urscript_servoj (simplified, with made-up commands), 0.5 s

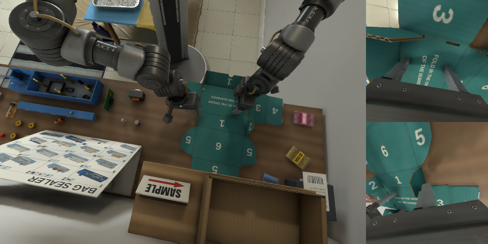R joints 90 16 -105 88 -55 -3 8, 582 -41 833, 16 31 -94, -41 -84 -35, 0. L joints 89 19 -109 77 -66 11 34, 575 155 796, -7 -14 -99, 90 -43 0, 84. Torso joints 682. Base. Camera 781 -104 1456, -26 3 -97, 23 97 -3
right: servoj([1.5715, 0.2755, -1.8291, 1.5385, -0.9624, -0.0526, 0.1426])
right: rq_move(255)
left: servoj([1.5571, 0.3302, -1.9046, 1.3392, -1.1536, 0.1931, 0.5884])
left: rq_move(61)
set_torso([0.682])
set_base([0.000, 0.000, 0.0000])

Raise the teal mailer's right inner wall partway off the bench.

right: servoj([1.5389, 0.4875, -1.8437, 2.1495, -0.9775, -0.4496, 0.3967])
left: servoj([1.5454, 0.3265, -1.9102, 1.3259, -1.1412, 0.1944, 0.5716])
left: rq_move(59)
set_base([0.000, 0.000, -0.0003])
